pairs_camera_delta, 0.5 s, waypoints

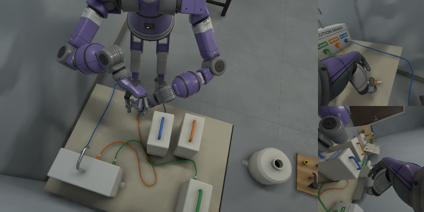R -93 20 800, -14 89 42, 95 24 -20, 31, tips 15 24 125, 24 70 125, 6 70 125, -10 41 66. L -108 -15 1107, -25 5 97, 86 -44 25, 12, tips 17 -28 107, 18 -66 108, 6 -44 74, -10 -40 66. Base. Camera 1840, 5 -41 -91

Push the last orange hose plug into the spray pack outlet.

R: position x=+0 y=+0 z=+0 rotation rx=+0.0 ry=+0.3 rz=-0.2 grip=-1 thumb thumb_x=+0 thumb_y=+0 thumb_z=+0 index index_x=+0 index_y=-1 index_z=+0 middle middle_x=+0 middle_y=+0 middle_z=+0 ring ring_x=+0 ring_y=+0 ring_z=-1 | L: position x=-1 y=+3 z=+9 rotation rx=-0.1 ry=-0.1 rz=-0.2 grip=+1 thumb thumb_x=+0 thumb_y=+0 thumb_z=+0 index index_x=-1 index_y=+0 index_z=+0 middle middle_x=+0 middle_y=+0 middle_z=+0 ring ring_x=+0 ring_y=+0 ring_z=+0 | base forward=+0 left=+0 turn_left=+0.0
